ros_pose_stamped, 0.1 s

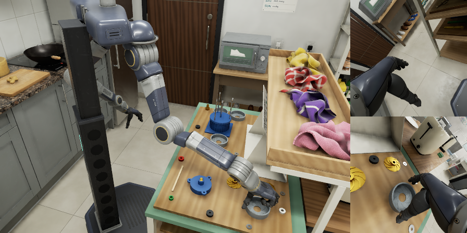R 361 -658 849, -1 -3 -100, 96 -26 0, 96, tips 15 -12 123, 23 106 124, 6 106 125, -10 40 66, -21 39 60. L 191 288 707, 0 0 -100, -96 -29 0, 96, tips 15 12 123, 21 -106 124, 4 -106 125, -13 -107 122, -28 -104 102. Base. Camera -243 -1087 1655, 40 75 -53, 89 -46 2
right_pose: {position: {x: 0.3607, y: -0.6580, z: 0.8491}, orientation: {x: 0.795, y: 0.606, z: -0.013, w: 0.011}}
right_gripper: {position: 0.0960}
right_thumb: {thumb_x: 0.0150, thumb_y: -0.0123, thumb_z: 0.1230}
right_index: {index_x: 0.0232, index_y: 0.1055, index_z: 0.1243}
right_middle: {middle_x: 0.0061, middle_y: 0.1063, middle_z: 0.1253}
right_ring: {ring_x: -0.0099, ring_y: 0.0397, ring_z: 0.0659}
right_little: {little_x: -0.0214, little_y: 0.0388, little_z: 0.0597}
left_pose: {position: {x: 0.1906, y: 0.2879, z: 0.7072}, orientation: {x: 0.805, y: -0.594, z: 0.000, w: 0.000}}
left_gripper: {position: 0.0960}
left_thumb: {thumb_x: 0.0150, thumb_y: 0.0120, thumb_z: 0.1231}
left_index: {index_x: 0.0211, index_y: -0.1057, index_z: 0.1242}
left_middle: {middle_x: 0.0040, middle_y: -0.1062, middle_z: 0.1253}
left_ring: {ring_x: -0.0126, ring_y: -0.1069, ring_z: 0.1215}
left_little: {little_x: -0.0282, little_y: -0.1044, little_z: 0.1022}
base: {forward: 0.0000, left: 0.0000, turn_left: 0.000}

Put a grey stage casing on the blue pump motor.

right_pose: {position: {x: 0.3611, y: -0.6579, z: 0.8410}, orientation: {x: 0.795, y: 0.606, z: -0.013, w: 0.010}}
right_thumb: {thumb_x: 0.0149, thumb_y: -0.0120, thumb_z: 0.1231}
right_index: {index_x: 0.0226, index_y: 0.1056, index_z: 0.1243}
right_middle: {middle_x: 0.0054, middle_y: 0.1063, middle_z: 0.1253}
right_ring: {ring_x: -0.0099, ring_y: 0.0401, ring_z: 0.0660}
right_little: {little_x: -0.0211, little_y: 0.0390, little_z: 0.0600}
left_pose: {position: {x: 0.1906, y: 0.2878, z: 0.7072}, orientation: {x: 0.805, y: -0.594, z: 0.000, w: 0.000}}
base: {forward: -0.0001, left: 0.0000, turn_left: 0.000}
